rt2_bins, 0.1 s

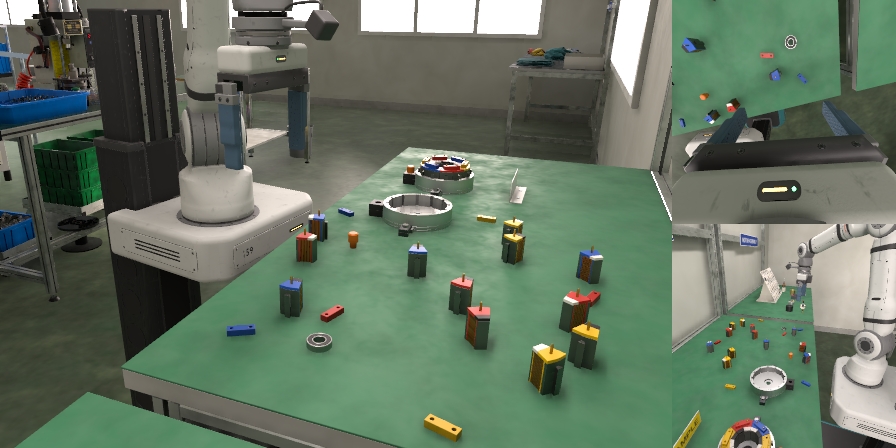R 411 -264 232, 0 0 -100, 0 -100 0, 110. Base. Camera 848 -796 389, -50 79 -35, 84 54 1

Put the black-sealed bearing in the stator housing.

0 128 128 127 128 128 128 93 128 128 128
